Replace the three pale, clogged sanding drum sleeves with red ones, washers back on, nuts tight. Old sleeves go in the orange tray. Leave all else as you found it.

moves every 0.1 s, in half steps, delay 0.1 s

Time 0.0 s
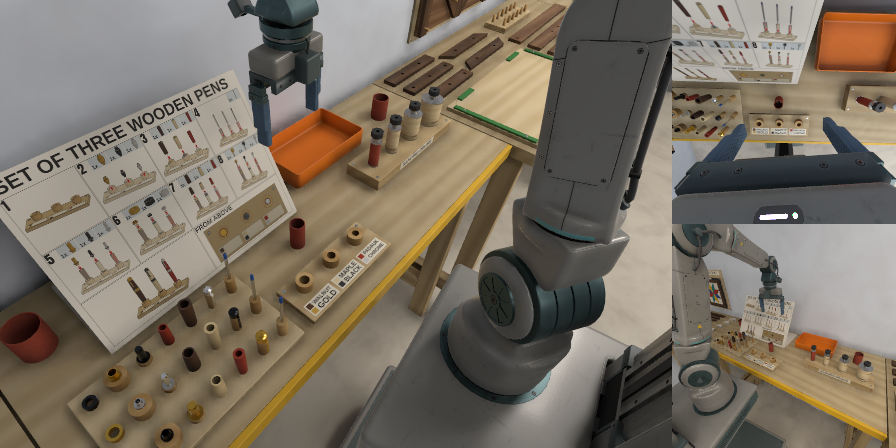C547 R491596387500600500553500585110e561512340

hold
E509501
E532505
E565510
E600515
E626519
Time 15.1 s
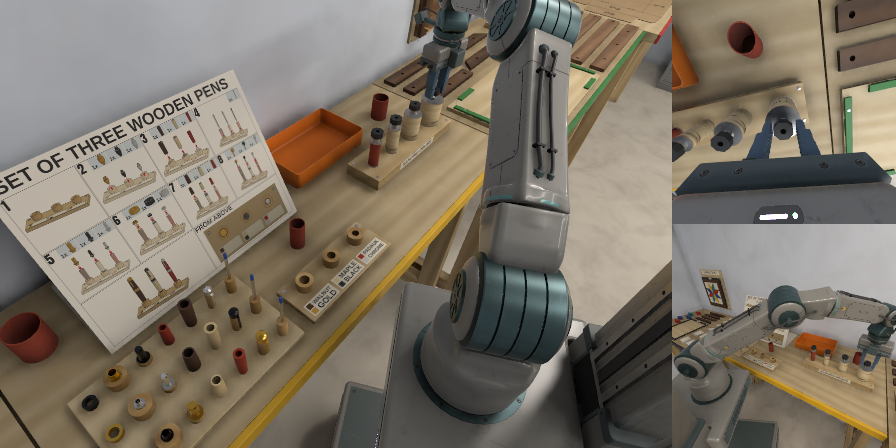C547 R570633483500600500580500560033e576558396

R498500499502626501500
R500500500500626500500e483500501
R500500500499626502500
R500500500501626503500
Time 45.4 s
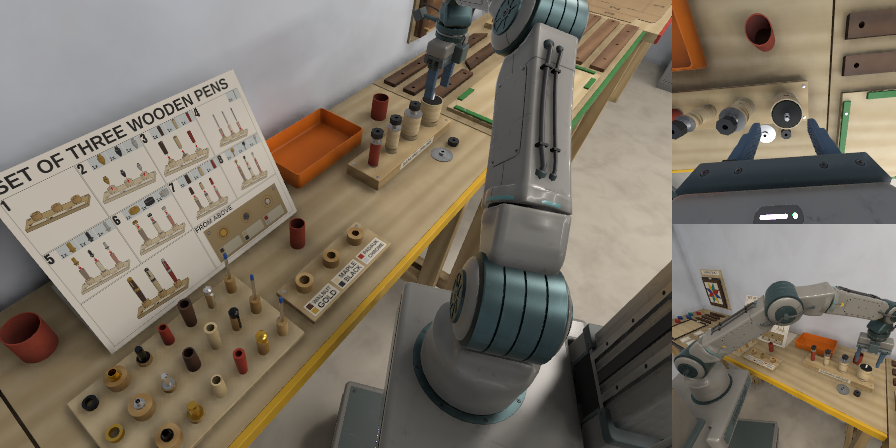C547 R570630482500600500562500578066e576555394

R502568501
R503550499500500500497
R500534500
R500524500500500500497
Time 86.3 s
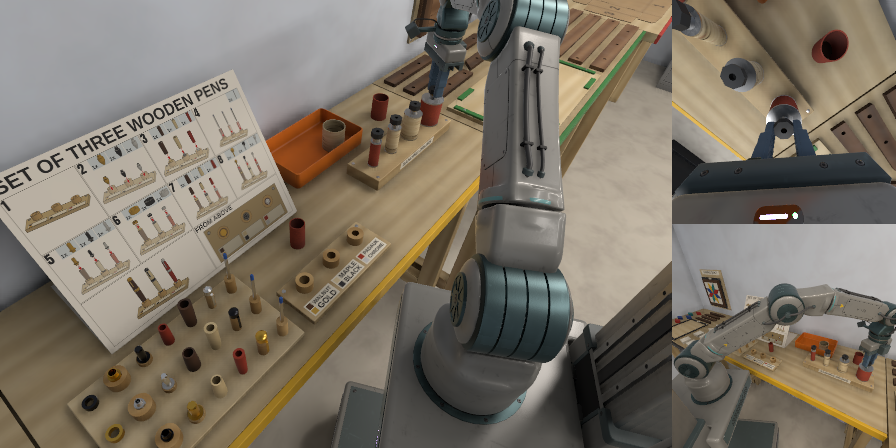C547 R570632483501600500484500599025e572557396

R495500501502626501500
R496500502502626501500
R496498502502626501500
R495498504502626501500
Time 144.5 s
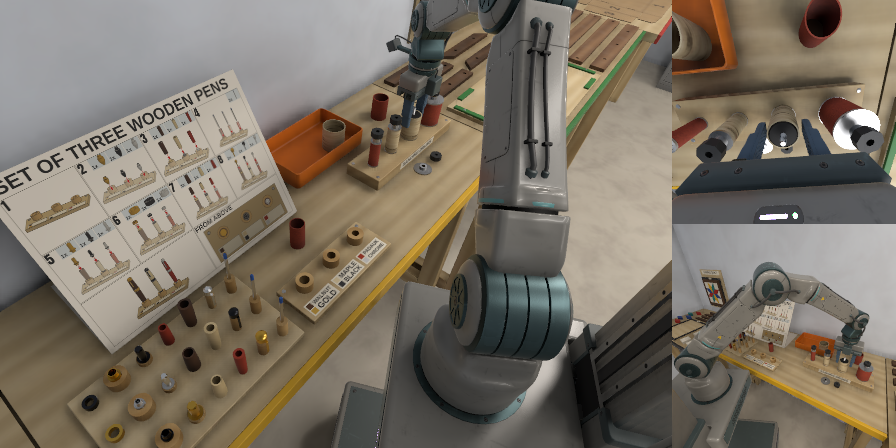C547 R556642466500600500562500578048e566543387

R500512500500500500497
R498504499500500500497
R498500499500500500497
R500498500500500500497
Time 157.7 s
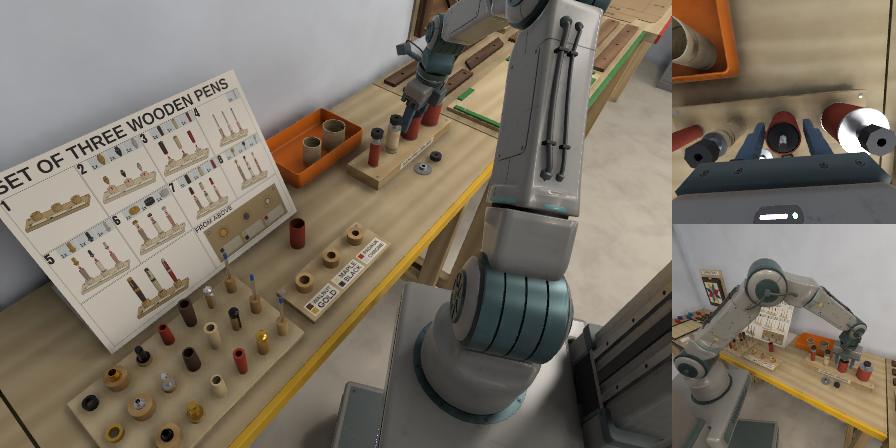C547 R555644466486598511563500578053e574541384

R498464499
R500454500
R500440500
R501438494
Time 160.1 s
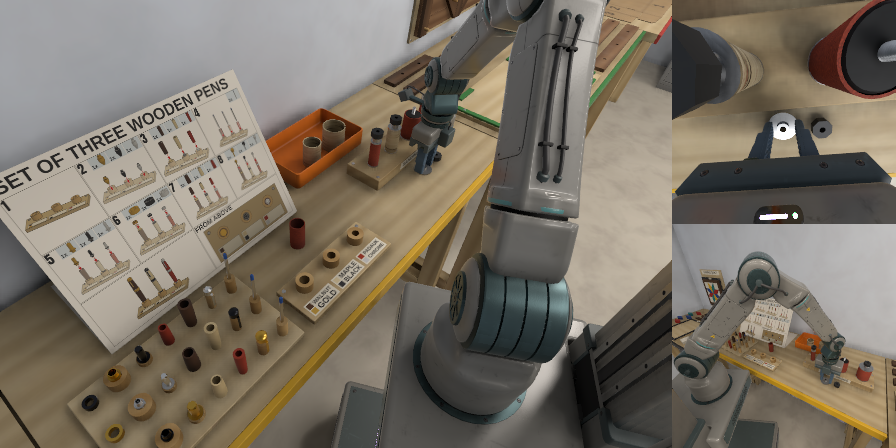C547 R563658443500600500562500578030e571537381

hold
hold
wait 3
R500488500
R499470502
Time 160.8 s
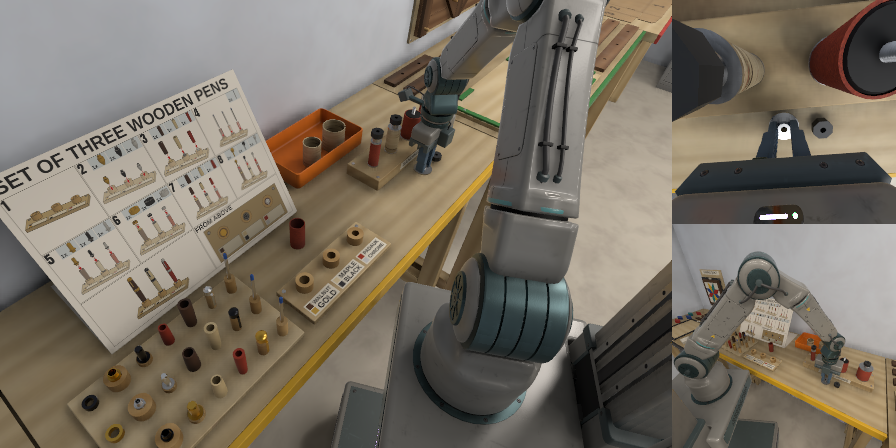C547 R563658442500600500562500578017e571537381

R498434503
R497402510
R492386521
R489390538
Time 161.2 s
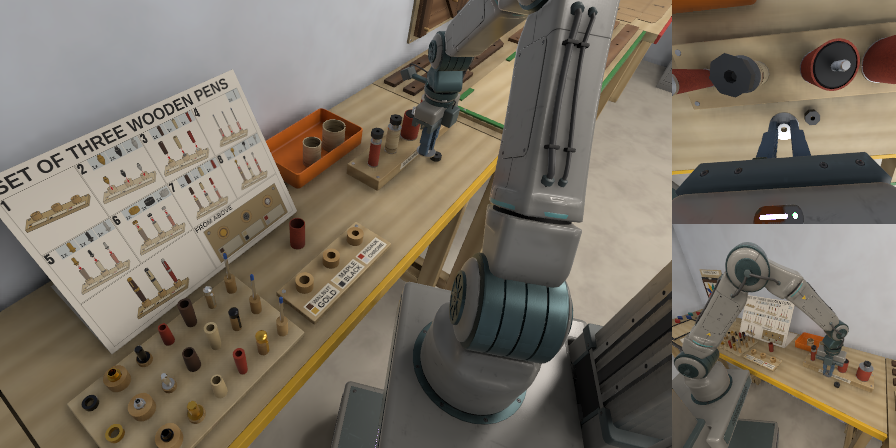C547 R562643444500600500562500578017e571532375

R481408559
R475426576
R473462584
R476494579e497550556
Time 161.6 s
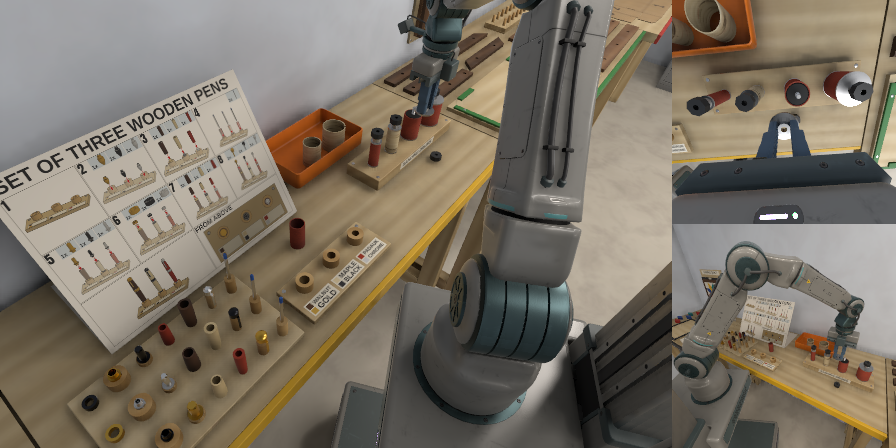C547 R558625457500600500562500578017e568531374

R488520551
R498528520
R502526501
R499520497
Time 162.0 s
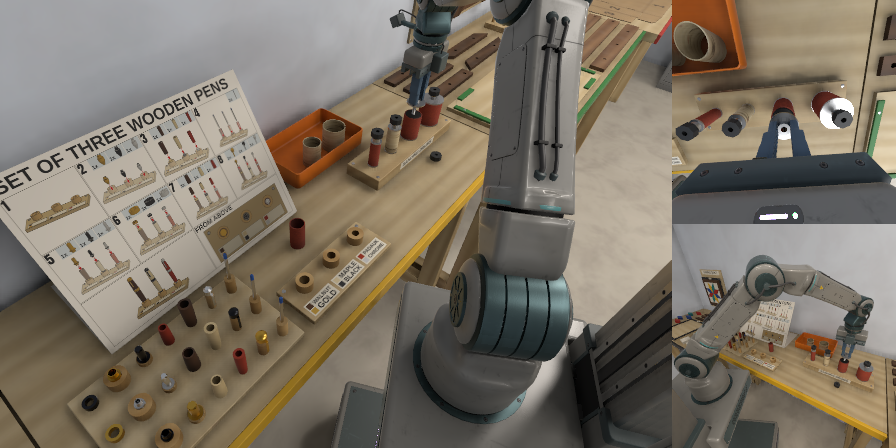C547 R556629465500600500562500578017e568539383

R500514500
R501508498
hold
hold
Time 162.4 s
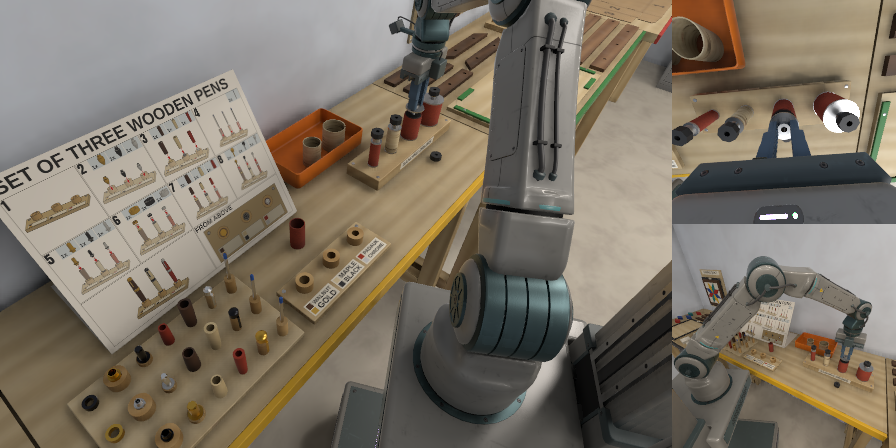C547 R556631465500600500562500578017e568540384

hold
R500510500
R500518500
R500520500
R500514500
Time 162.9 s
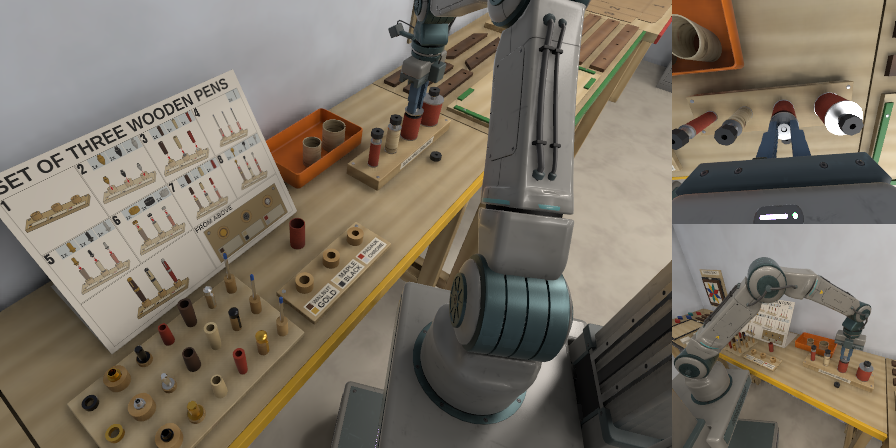C547 R556634465500600500562500578017e568540384

R500508500
R500504500500500500515
hold
hold
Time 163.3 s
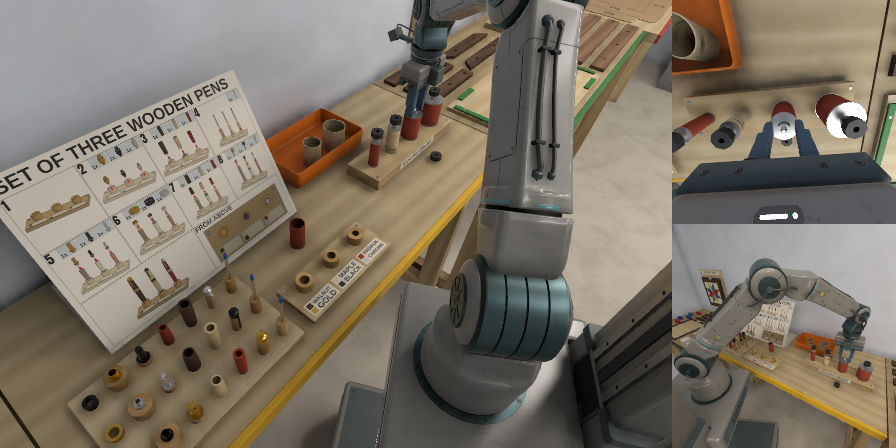C547 R556635465500600500562500578032e568541385

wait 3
R498494499
R498486499
R500474500
R506468494500500500507
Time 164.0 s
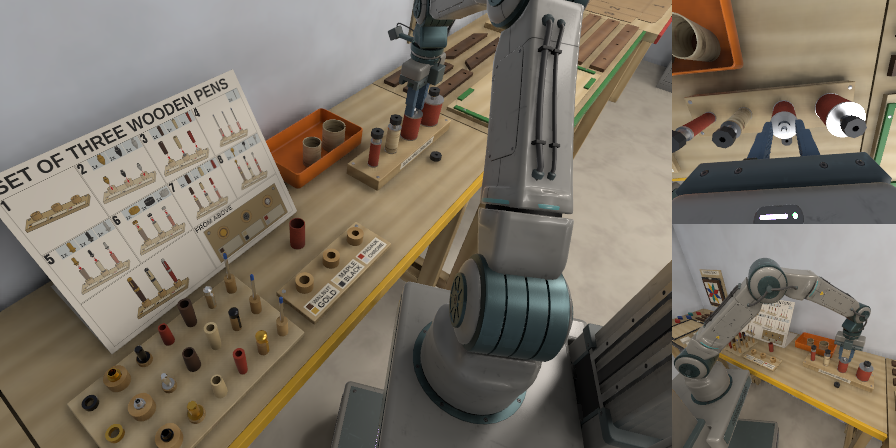C547 R555634465500600500562500578032e568540385

R534484471
R564514448
R575558440
R565590450
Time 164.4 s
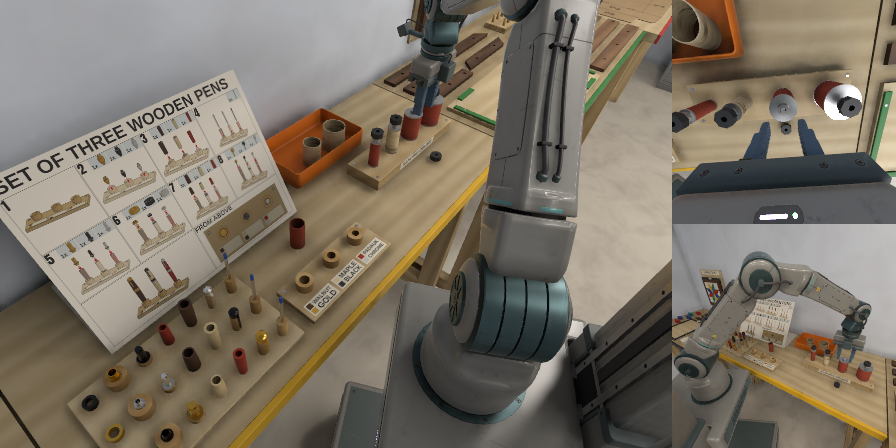C547 R562632460500600500562500578039e570536380

R539598470
R519582484
R507548492
R501518498
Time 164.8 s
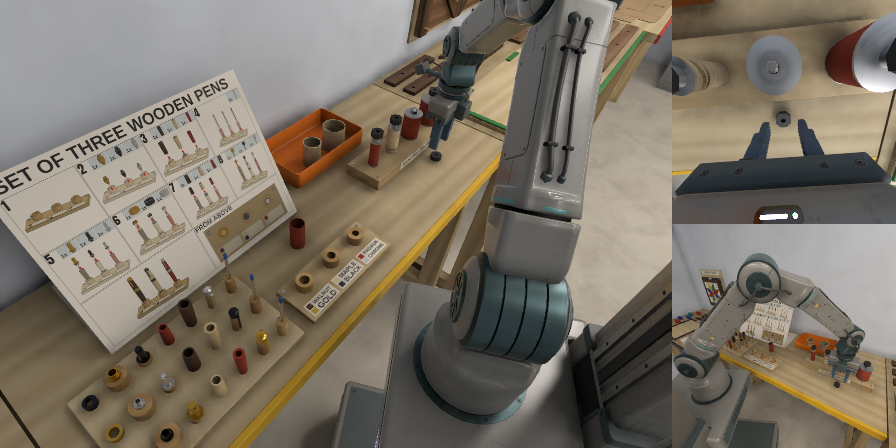C547 R571650453500600500562500578039e575538382

hold
hold
R500514500
R500530500
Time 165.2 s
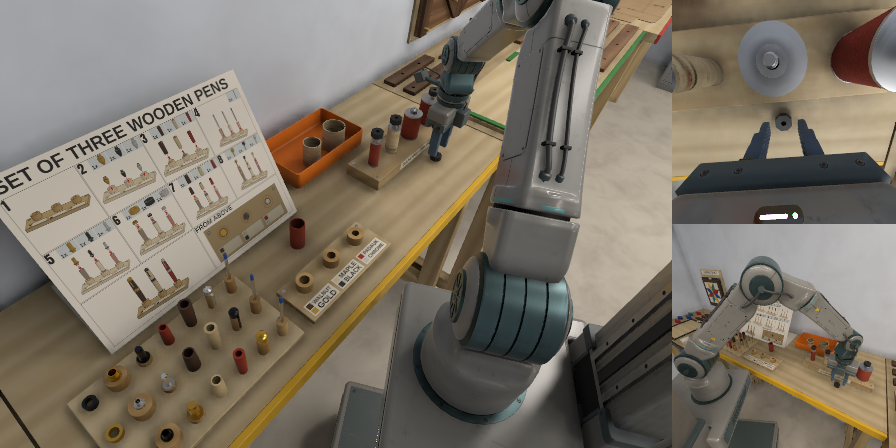C547 R572652452500600500562500578039e575539382

R500532500
R500522500
R501514498
R501510498
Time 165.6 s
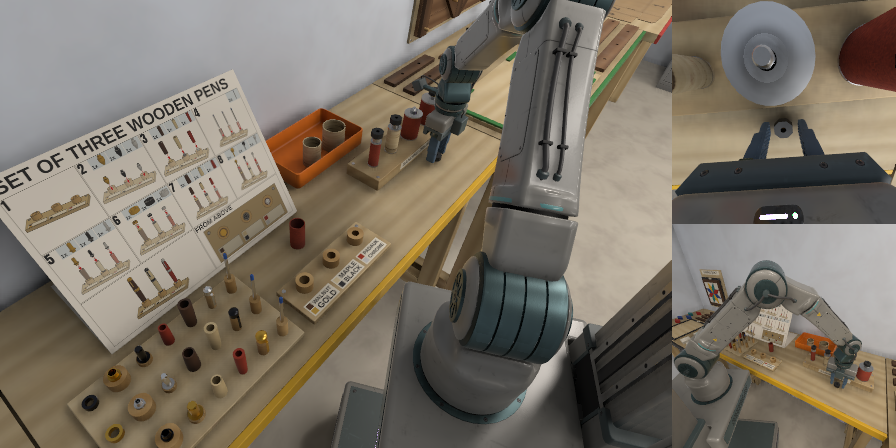C547 R572657452500600500562500578039e575542385

hold
hold
R500500500500502500461
hold
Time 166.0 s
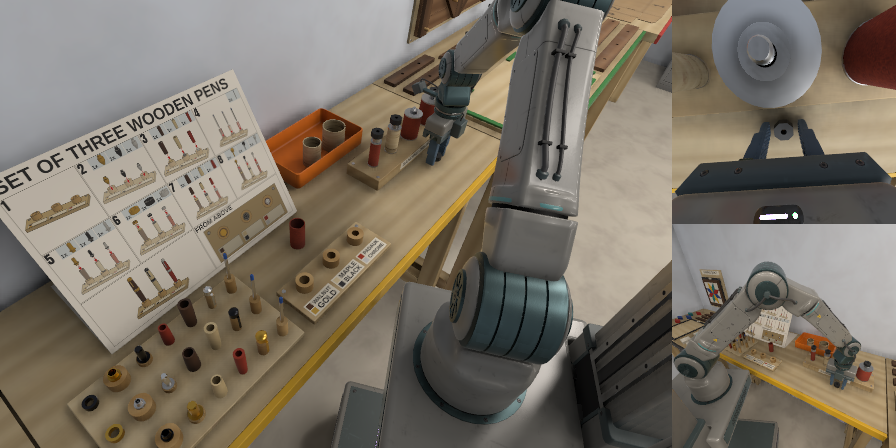C547 R572659452500600500562500578039e576542385

hold
hold
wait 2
R500488500
R500470500
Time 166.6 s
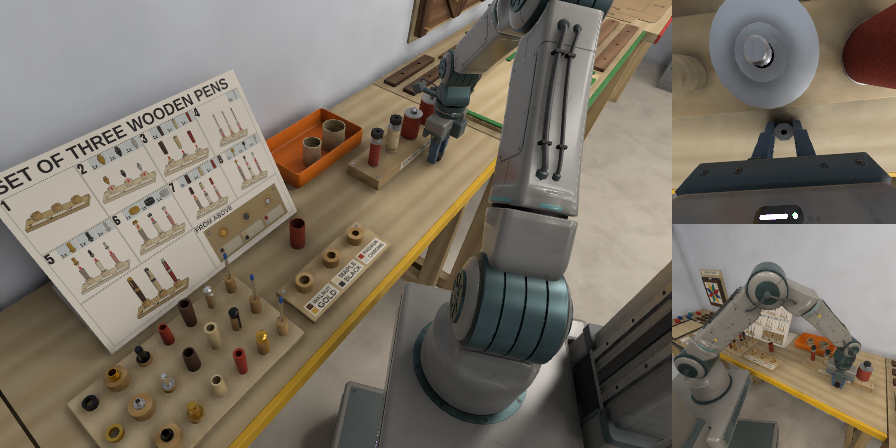C547 R572659452500600500563500578025e575542385

R495438504
R489414507500498500500
R480402514e492470470
R471404522e490478478
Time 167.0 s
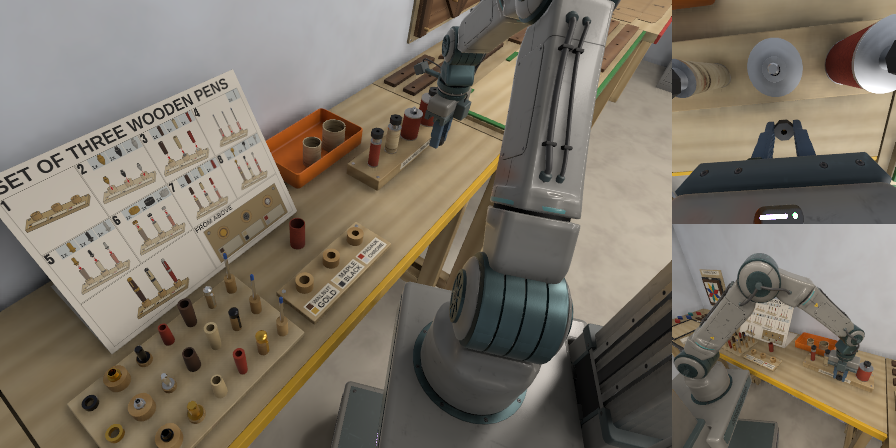C547 R570645453500600500562500578025e574538381

R460412532
R449424542
R444450546
R447478545
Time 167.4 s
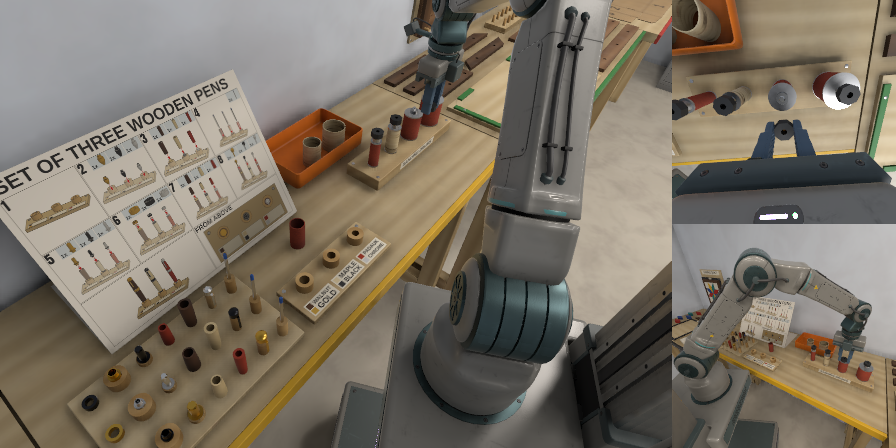C547 R561628460500600500562500578025e571535379

R466506529
R487524511
R502524501
R503520499
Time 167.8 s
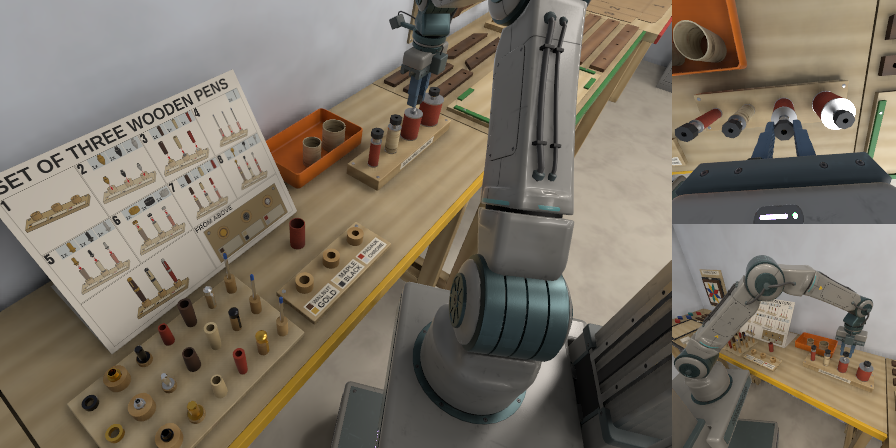C547 R556629465500600500562500578025e567539383

R500514500
R500508500
R500502500
hold
hold
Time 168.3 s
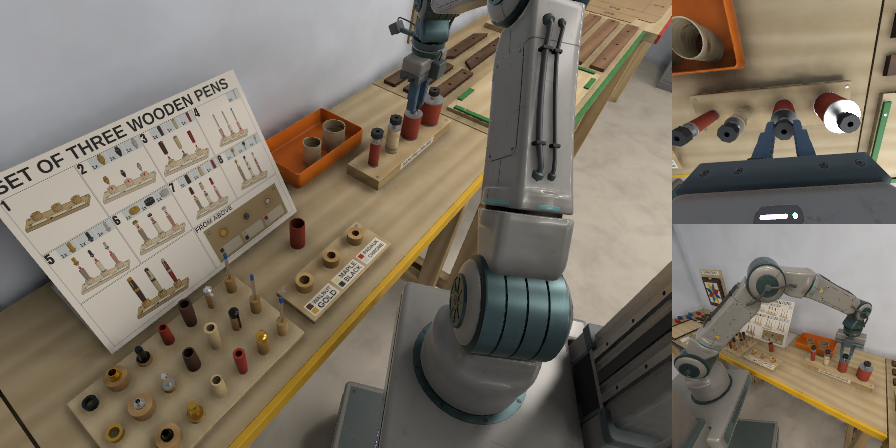C547 R556632465500600500562500578025e567540384

R500502500502546501500
R500502500502594501500
R500502500502618501500
R500502500502618501500
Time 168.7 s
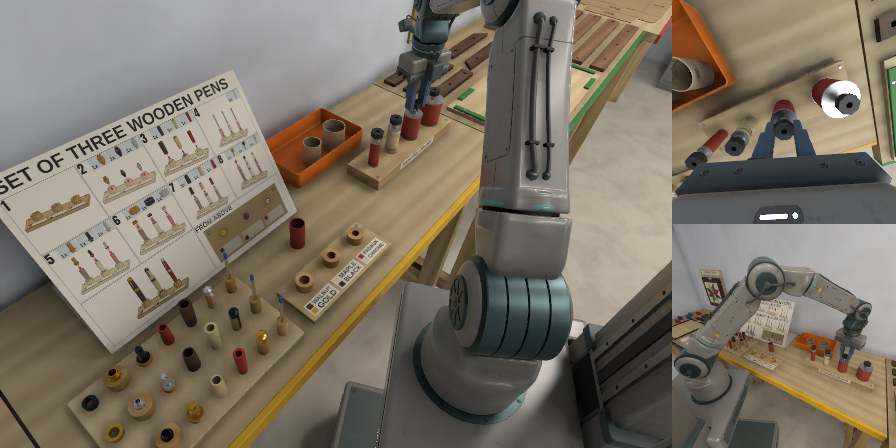C547 R556632465500600500589500546025e565539384

R500502500502618501500
R502502501502620501500e477500500
R502502501502620501500
R499502502502618501500
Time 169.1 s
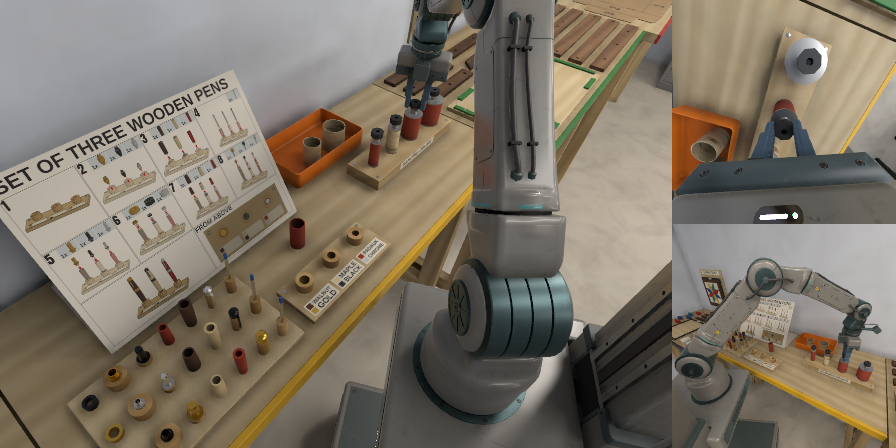C547 R556632465501600500593499464025e559539384

R499500502502618501500
R499500502502618501500
R499500502502618501500
R499500502502618501500
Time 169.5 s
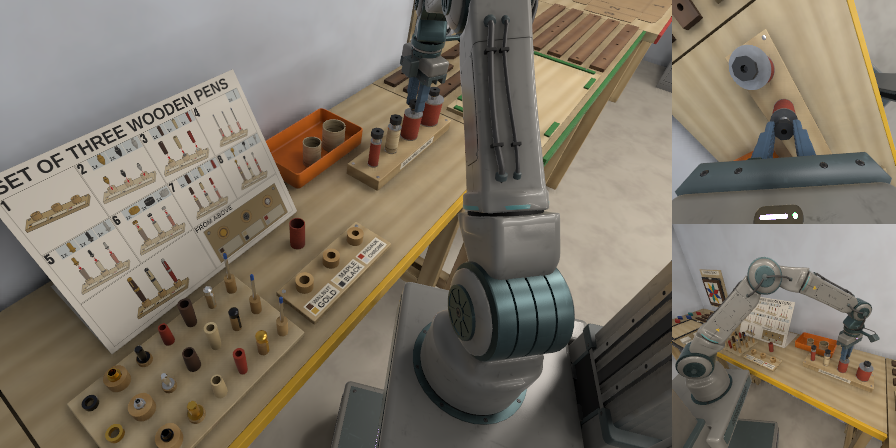C547 R556632465501600499535499406025e552540384

R499500502502618501500
R499500502502618501500
R499500502502618501500
R499500502502618501500
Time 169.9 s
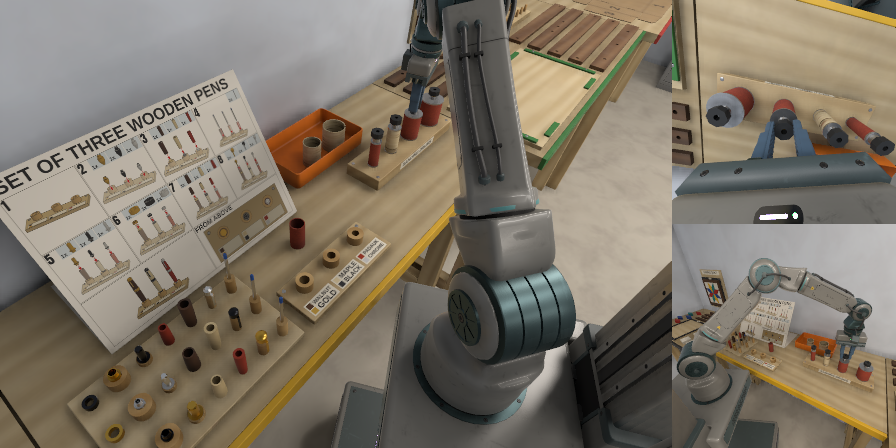C547 R556632465500600499453499411025e545542384

R499500502502618501500e475506499
R499500502502620501500
R499500502502620501500
R498500503502610501500
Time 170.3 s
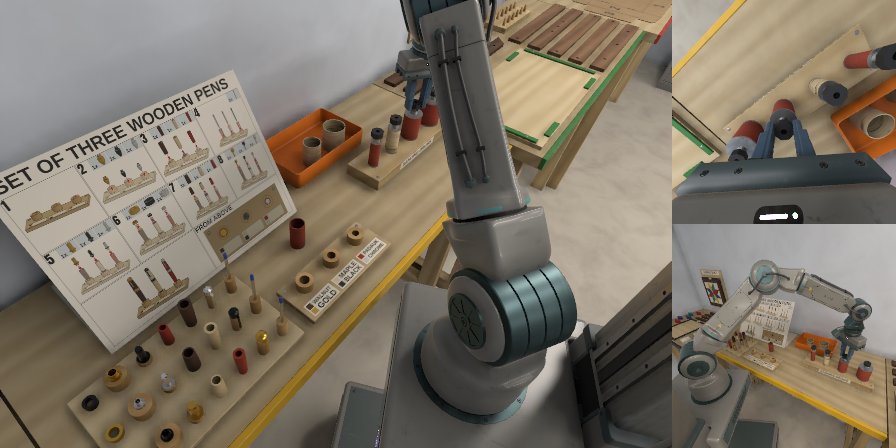C547 R556632465500600499403500477025e540544384

R496494502502570501500
R496490502503528499500
R496488502
hold
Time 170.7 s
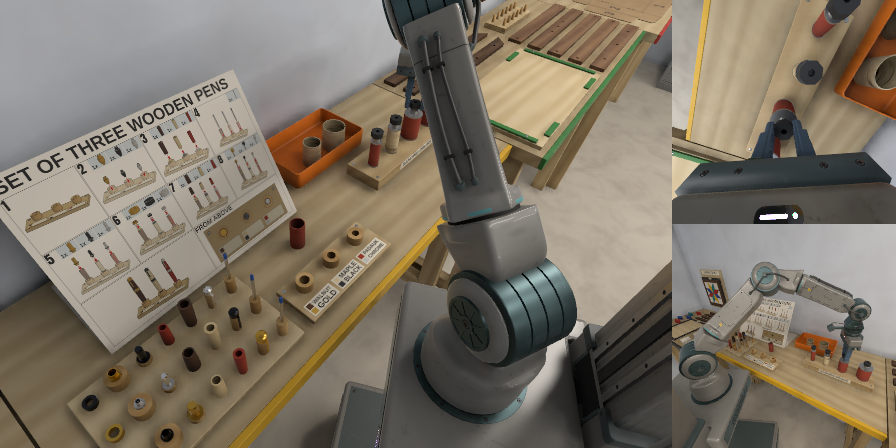C547 R556632465500600499402500519025e535546384

hold
R498488503502498501510
R496488502502498501508
hold
R501500498
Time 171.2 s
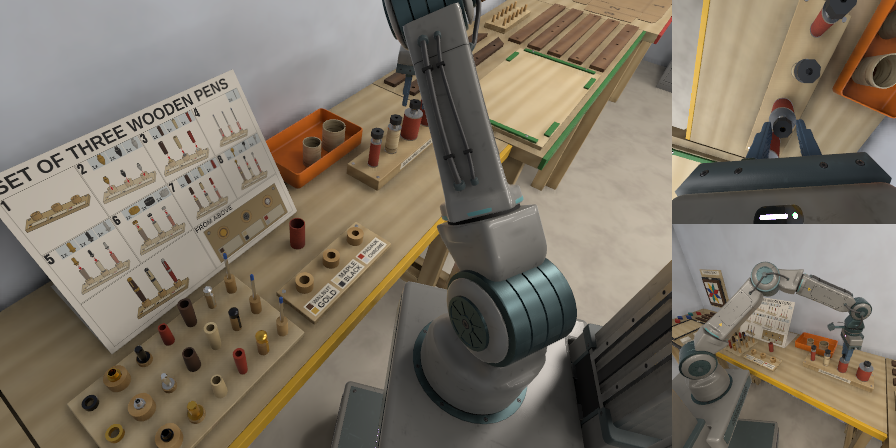C547 R555631466500600499402500519033e535545384

R503502499500474500500
R504502500501426498500
R503500499501390498500
R501500498500376500500
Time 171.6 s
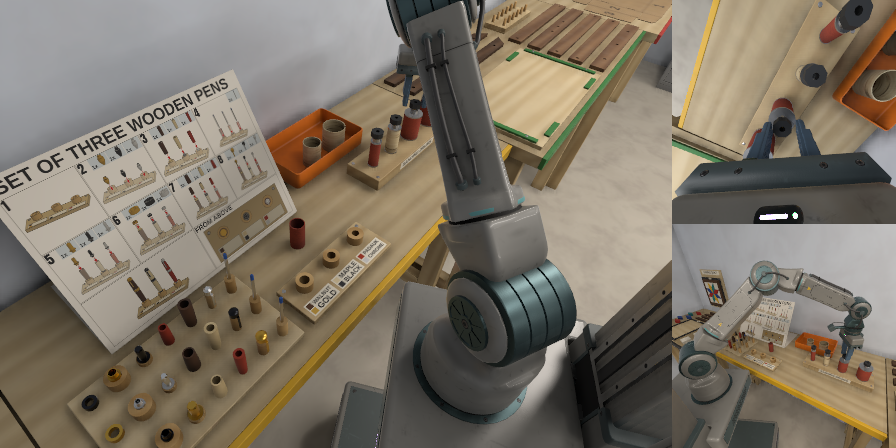C547 R555631465500600500400500496033e537544384

R500500500500374500500
R500500500501374498500
R500502500501374498500
R500500500500374500500
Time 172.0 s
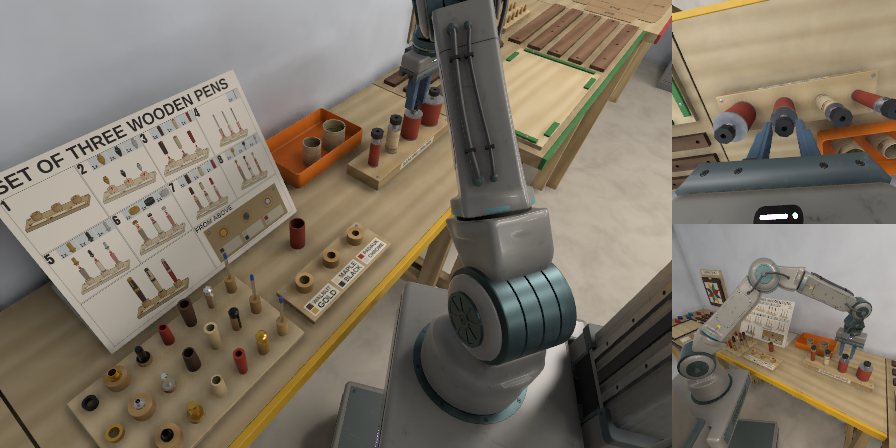C547 R556631465500600500440500420033e543542384

R502500501498374499500
R501500498499374497500
R498502499500374500500
R498500499500374500500
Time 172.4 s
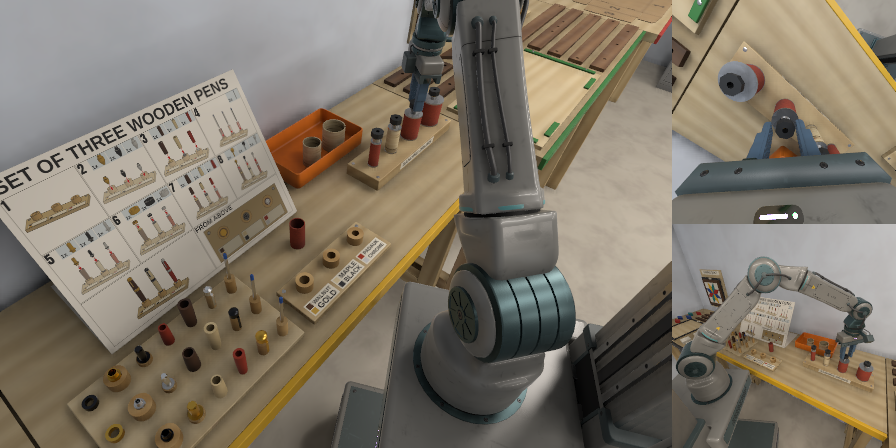C547 R556631466501600500526500403033e550540384

R500500500500374500500
R498500499500376500500
R500500500500376500500
R500502500501374498500e537500501
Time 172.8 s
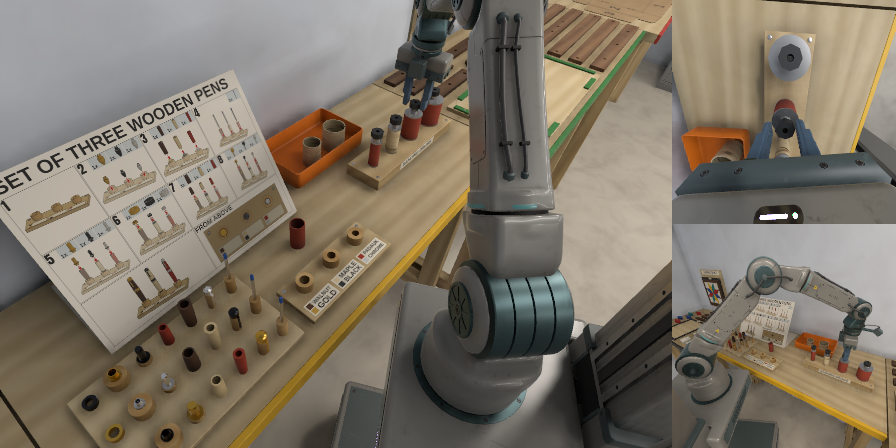C547 R555631465500600500592500460033e556539383

R500502500501374498500
R501500498498374499500
R501500498498374499500
R500502500500374500500
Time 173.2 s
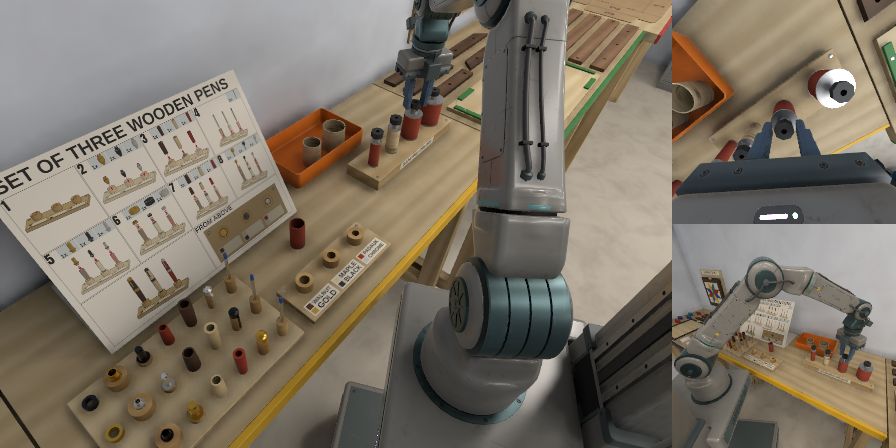C547 R555631465500600500588500547033e563539384

R500502500500374500500
R500500500501374498500
R500500500501374498500e537506501
R499500497500376500500
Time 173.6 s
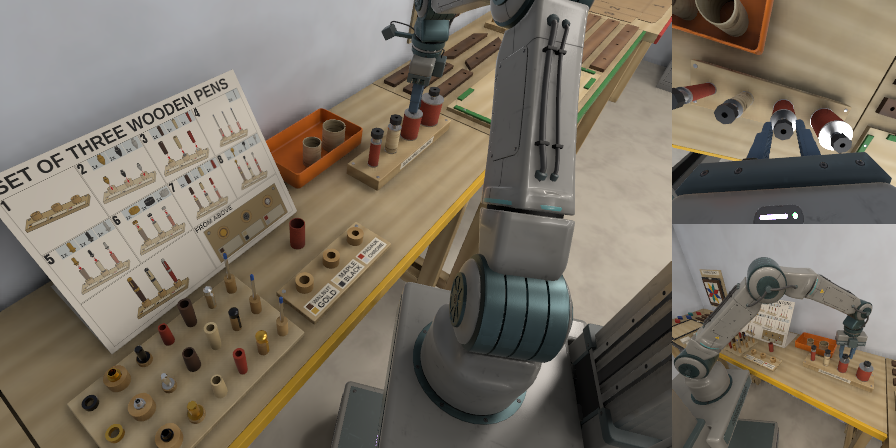C547 R555632466500600500518500598033e569540384

R503502499498376499500
R500502500500374500500
R500502500500374500500
R501502498500374500500
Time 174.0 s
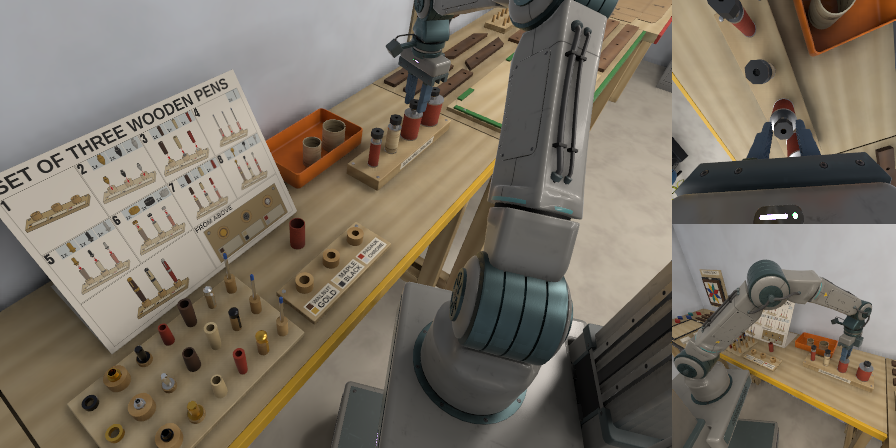C547 R555632466500600500435500576033e577542385

R500500500500402500500
R500500500500450500500
R500500500500486500467
R498500499
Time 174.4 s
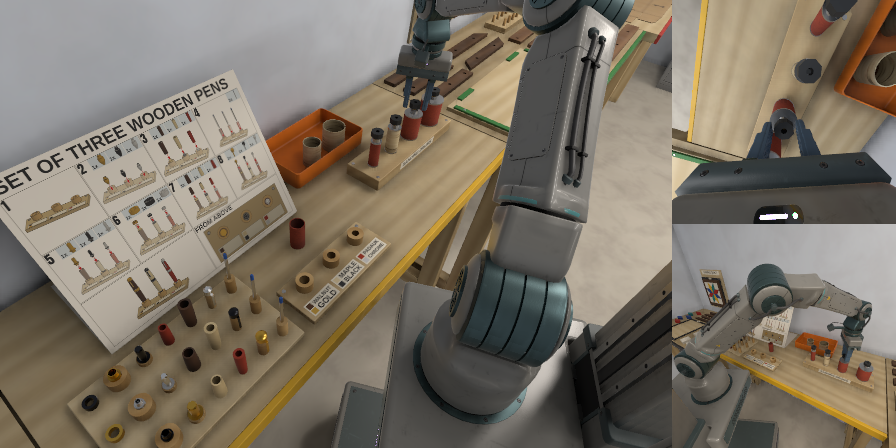C547 R556632465500600500402500519033e581544386

hold
R500500500
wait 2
R498500499500550500500
R498500499500600500500e480490498
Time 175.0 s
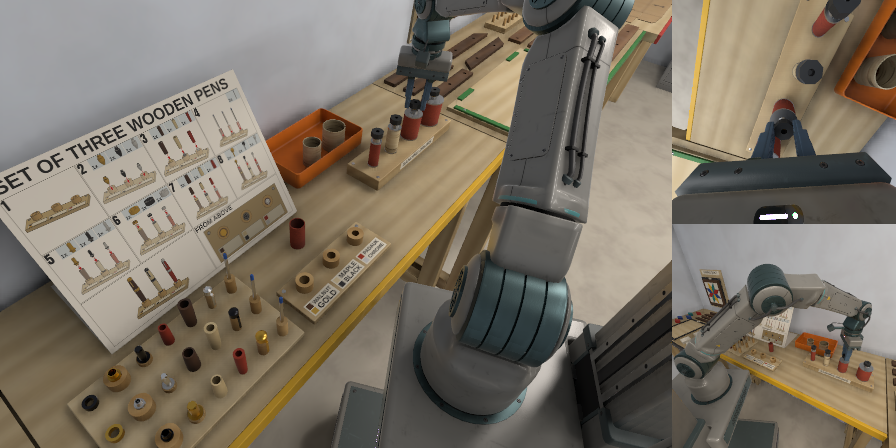C547 R556632465500600500402500519025e581544386

R498500499500624500500
R498500499500624500500
R497498501500626500500
R497498501502626501500
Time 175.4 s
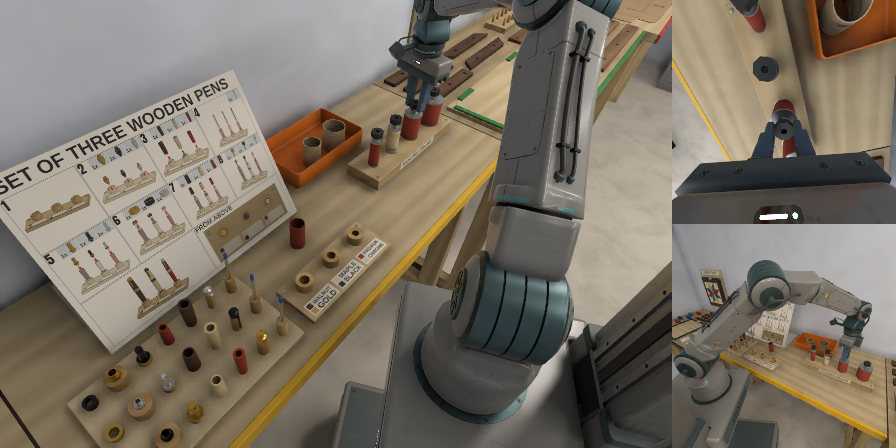C547 R556632465500600500443500582025e576542385

R497498501502626501500
R499498502502626501500
R499498502502626501500
R499498502502626501500
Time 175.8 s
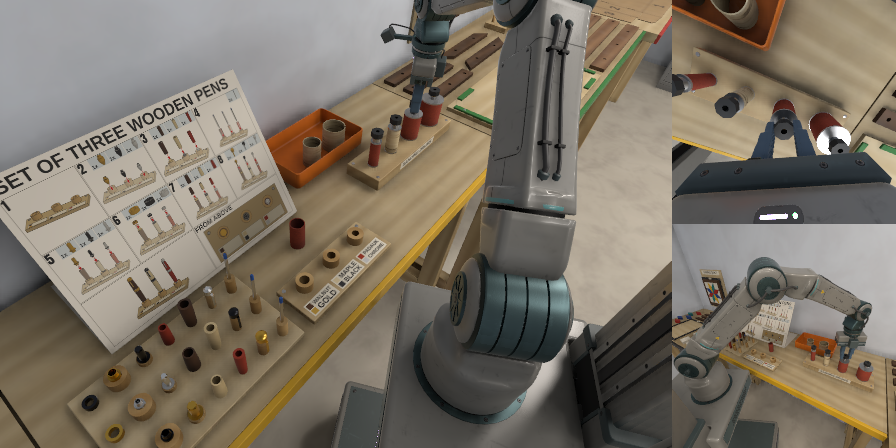C547 R556632465500600500529500596025e569540384

R499498502502626501500
R499498502502626501500e473498498
R499498502502626501500
R499498502502626501500
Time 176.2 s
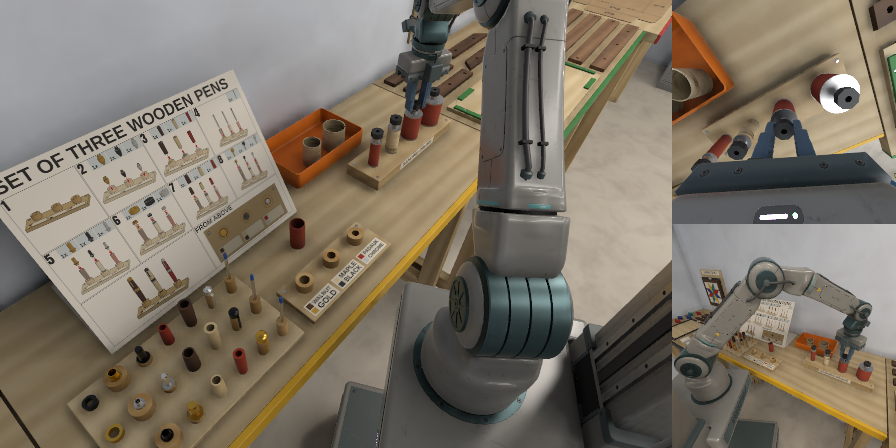C547 R556632465500600499593500537025e562540384

R498498503502626501500
R501498503502626501500
R501498503502626501500
R501498503502626501500
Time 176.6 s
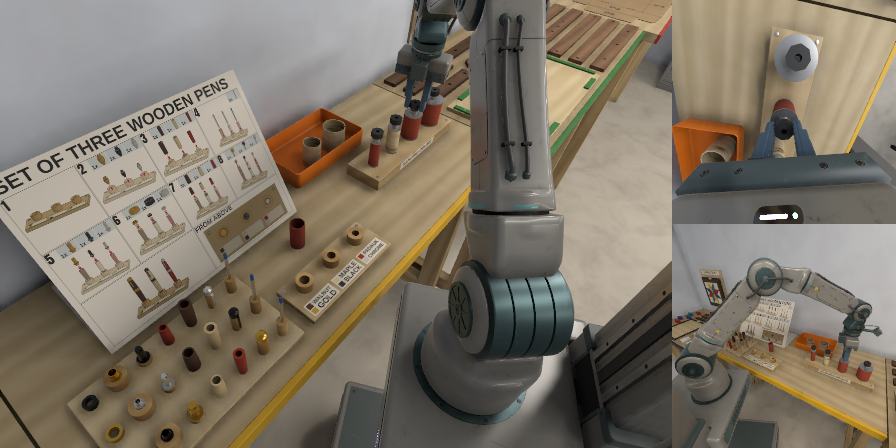C547 R556632465500600499587500450025e555540384

R501496503502626501500
R501496503502624501500e472504500
R501496503502626501500
R499496502502626501500
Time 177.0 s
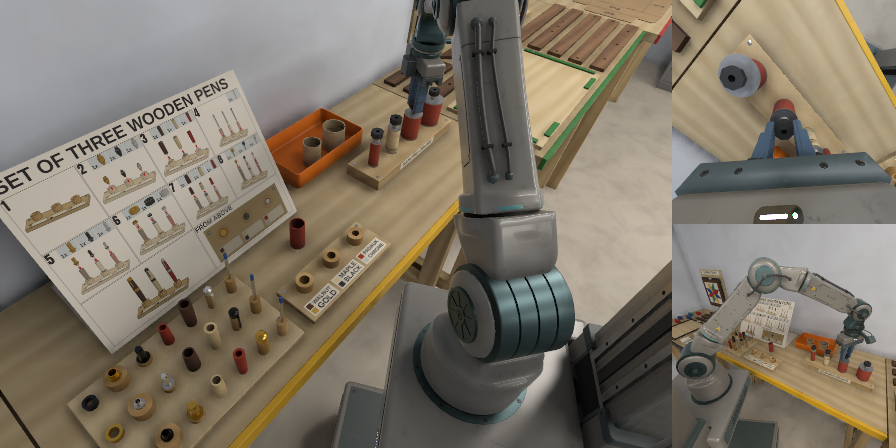C547 R556632465500600499515499401025e548541384

R499496502502626501500
R499496502500626500500
R499496502500626500500
R499496502502626501500
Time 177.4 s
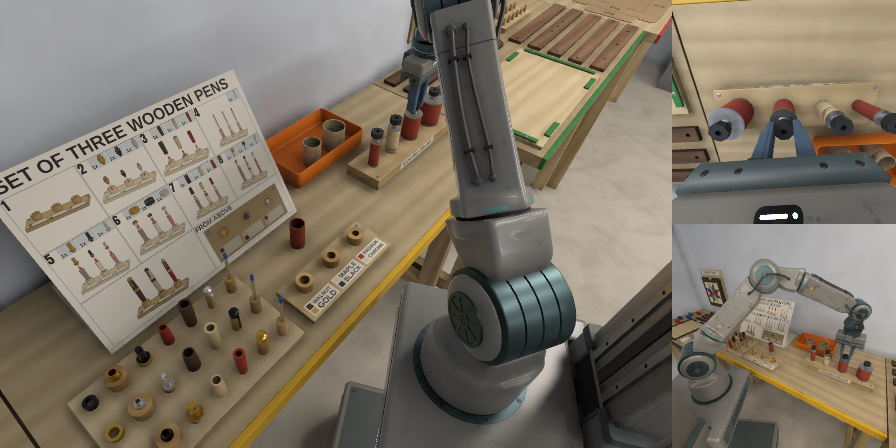C547 R556632465500600499432499427025e541543384

R499496502502626501500e472510500
R497496501500616500500
R497496501502576501500
R497496501502530501510
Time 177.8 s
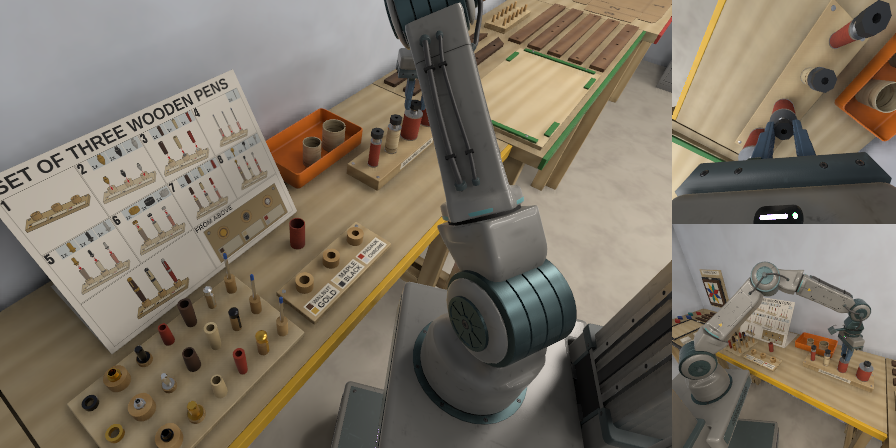C547 R556633465500600499400500505025e535546385

R497496501500506500508
hold
hold
R502502501500490500500
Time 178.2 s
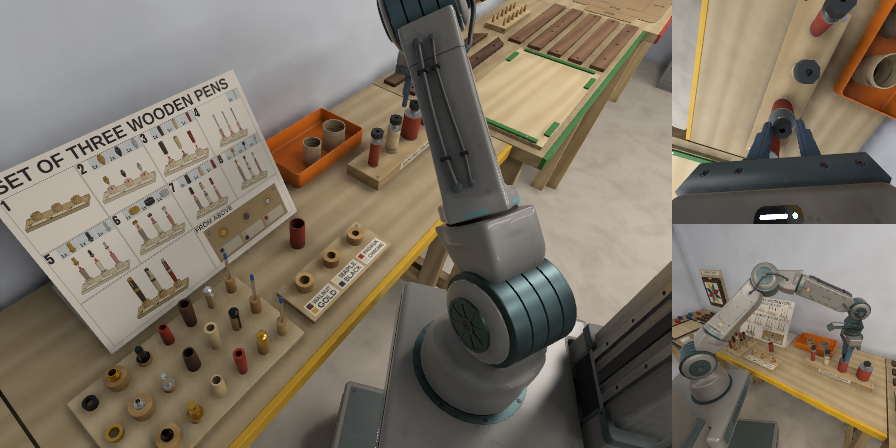C547 R555632465500600500402500519033e534546384

R503500499500450500500
R503500499500404500500
R503500499500380500500
R500500500500374500500
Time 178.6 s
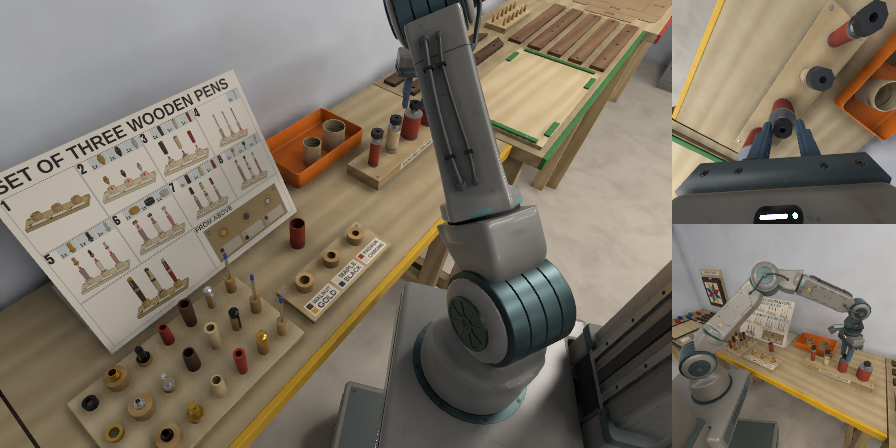C547 R555632465500600500401500485033e537545384

R500500500501374498500
R500498500501374498500
R501498498500374500500
R500500500500374500500
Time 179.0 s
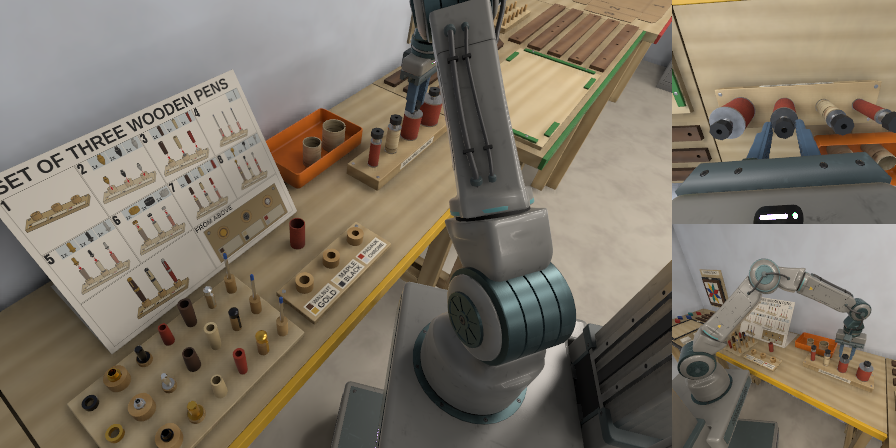C547 R555632465500600500450500413033e543542384

R500500500500374500500e540490499
R501500498498374499500
R503500499499376497500
R500500500500376500500
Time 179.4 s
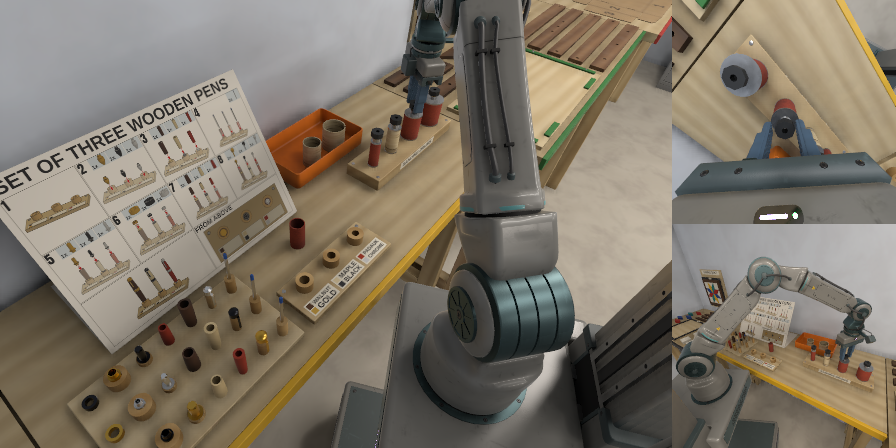C547 R556632465500600500537500407033e551540384

R496500500500374500500
R500500500500374500500
R500500500500374500500
R501500498500374500500
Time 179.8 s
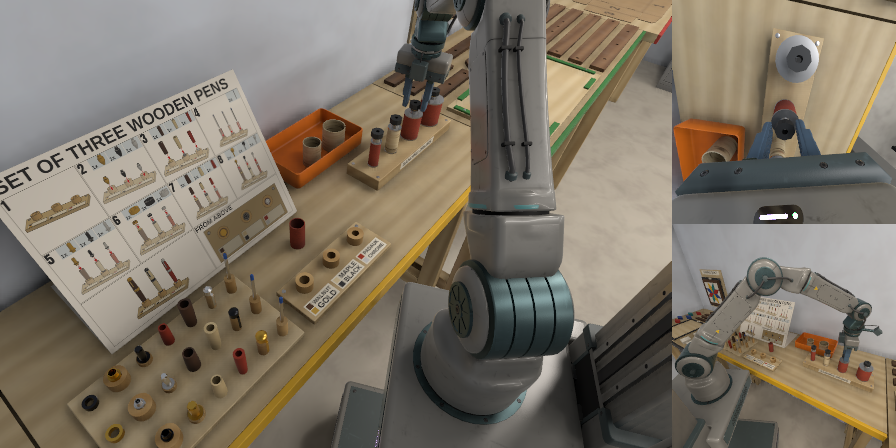C547 R555632465500600500596500470033e557540384

R501500498501374498500e537500501
R500500500501374498500
R500500500500376500500
R500500500498376499500
